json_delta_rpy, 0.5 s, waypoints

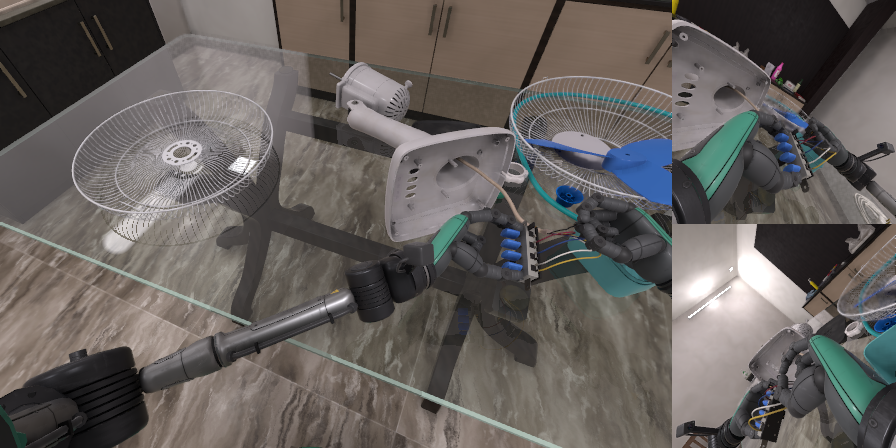R 496 -244 158, -10 99 6, 99 9 10, 0, tips 18 37 107, 21 52 109, 7 45 62, -10 43 56, -22 42 50. L 459 -166 125, 5 -97 -22, -99 -1 -17, 59, tips 16 -9 124, 24 -82 126, 6 -85 126, -10 -43 56, -22 -41 51. Camera 128 16 542, 62 14 -77, 20 -98 -2

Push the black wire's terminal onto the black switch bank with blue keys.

{"right": {"position": {"x": -4.7, "y": 13.4, "z": 10.7}, "rotation": {"roll": 7.4, "pitch": 3.0, "yaw": -0.9}, "thumb": {"thumb_x": 1.5, "thumb_y": 8.1, "thumb_z": -4.8}, "index": {"index_x": -0.5, "index_y": -7.5, "index_z": -5.0}, "ring": {"ring_x": -0.3, "ring_y": -0.6, "ring_z": 0.3}, "little": {"little_x": 0.6, "little_y": -0.4, "little_z": 0.3}}, "left": {"position": {"x": -7.3, "y": -10.8, "z": 8.0}, "rotation": {"roll": -12.4, "pitch": -0.2, "yaw": 0.9}, "grip": 0.46, "thumb": {"thumb_x": 5.6, "thumb_y": -45.7, "thumb_z": -13.0}, "index": {"index_x": -2.2, "index_y": 26.4, "index_z": -5.4}, "middle": {"middle_x": -0.6, "middle_y": 25.2, "middle_z": -7.1}, "ring": {"ring_x": -0.1, "ring_y": -0.2, "ring_z": -0.1}, "little": {"little_x": 0.3, "little_y": 0.0, "little_z": -0.1}}}
